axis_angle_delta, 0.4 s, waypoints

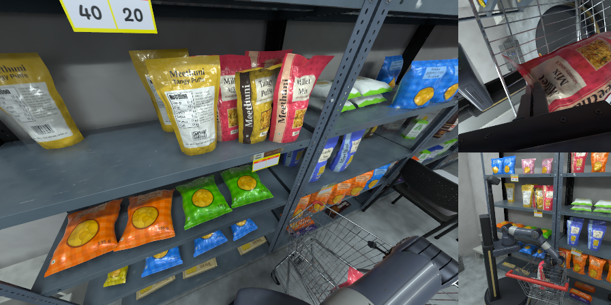R 324 -344 764, -51 66 -55, 33 -43 -84, 2. Base. Head 13 38. Camera 25 171 1581, 77 18 -61, 23 -97 0

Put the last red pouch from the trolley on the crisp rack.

position: 0.0 -0.1 0.2; rotation: -0.10 0.99 0.03 0.2; gripper: 0.0
base: 0.0 0.0 0.0
head: -0.1 0.0
